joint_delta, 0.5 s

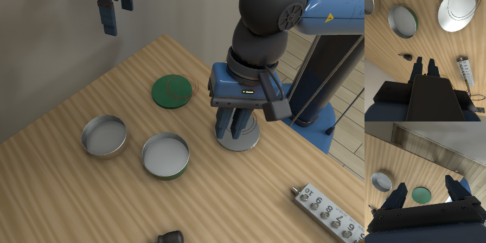R joints 2 11 95 0 -97 -136, 537 -235 172, 16 -1 -99, -72 -68 -11, 94. L joints -13 4 104 -10 -95 -109, 506 157 181, 26 12 -96, -85 51 -16, 17. Torso joints 826. Camera 676 315 605, -23 -44 -87, -85 53 -5

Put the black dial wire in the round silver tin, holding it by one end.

L337354569401621846500
